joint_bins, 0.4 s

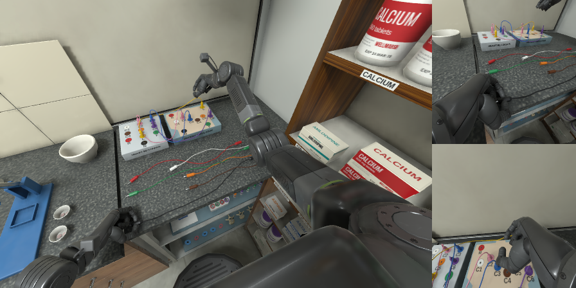R joints 59 11 -7 53 38 -63 28, 723 -182 174, 18 66 -73, 97 -26 0, 10, tips 17 29 107, 18 64 108, 7 43 74, -10 40 66, -22 39 59. L joints -18 40 -12 132 39 -49 45, 314 141 5, 0 -62 -78, -100 0 0, 2, tips 18 -34 106, 19 -57 108, 7 -45 63, -10 -43 57, -22 -42 52. Torso joints 381. Base. Camera 65 -29 572, 62 -25 -74, -37 -93 0

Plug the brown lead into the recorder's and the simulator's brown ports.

128 128 128 128 128 128 128 26 128 128 128 128 128 128 128 128 128 128 128 128 128 128 128 127 126 128 126 126 130 129 0 128 127 128 128 128 128 128 128 128 128 128 128 128 128 128 128 128 128 128
